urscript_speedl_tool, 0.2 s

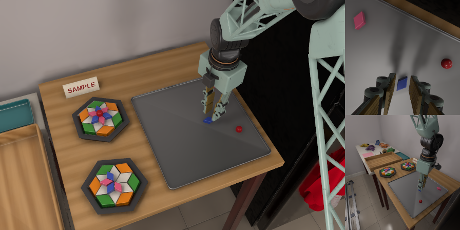R 174 966 731, 0 100 -1, 65 0 -76, 29. Camera 1026, 3 81 59, 100 -4 0

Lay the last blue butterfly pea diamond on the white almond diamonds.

speedl(in_tool([-0.004, -0.001, 0.001, 0.00, 0.00, 0.00]), a=5)
rq_move(213)
